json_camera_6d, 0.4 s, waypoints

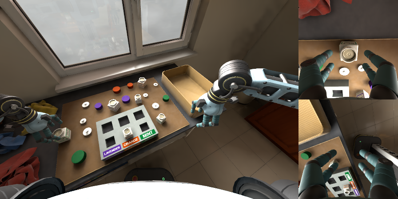R 222 78 438, -1 63 78, 10 77 -63, 53, tips 19 -35 131, 19 34 131, -19 34 131, -19 -34 131. L -469 156 493, 1 63 78, -40 -71 58, 73, tips 19 45 131, 19 -44 131, -19 -44 131, -19 45 131. Base. Head 0 51. Camera 581, 0 -63 -78
{"right": {"position": [0.222, 0.078, 0.438], "rotation": [0.995, -0.067, 0.068, 0.095, 0.773, -0.627], "gripper": 0.053, "thumb": [0.019, -0.035, 0.131], "index": [0.019, 0.034, 0.131], "middle": [-0.019, 0.034, 0.131], "ring": [-0.019, -0.034, 0.131]}, "left": {"position": [-0.469, 0.156, 0.493], "rotation": [-0.918, 0.311, -0.246, -0.397, -0.711, 0.581], "gripper": 0.073, "thumb": [0.019, 0.045, 0.131], "index": [0.019, -0.044, 0.131], "middle": [-0.019, -0.044, 0.131], "ring": [-0.019, 0.045, 0.131]}, "base": [0.000, 0.000, 0.000], "head": [-0.003, 0.888]}

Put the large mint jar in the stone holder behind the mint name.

{"right": {"position": [0.223, 0.078, 0.437], "rotation": [0.996, -0.071, 0.062, 0.095, 0.773, -0.627], "gripper": 0.053, "thumb": [0.019, -0.034, 0.131], "index": [0.019, 0.035, 0.131], "middle": [-0.019, 0.035, 0.131], "ring": [-0.019, -0.035, 0.131]}, "left": {"position": [-0.471, 0.169, 0.511], "rotation": [-0.918, 0.308, -0.250, -0.397, -0.717, 0.573], "gripper": 0.066, "thumb": [0.019, 0.041, 0.131], "index": [0.019, -0.040, 0.131], "middle": [-0.019, -0.040, 0.131], "ring": [-0.019, 0.040, 0.131]}, "base": [0.000, 0.000, 0.000], "head": [-0.003, 0.888]}
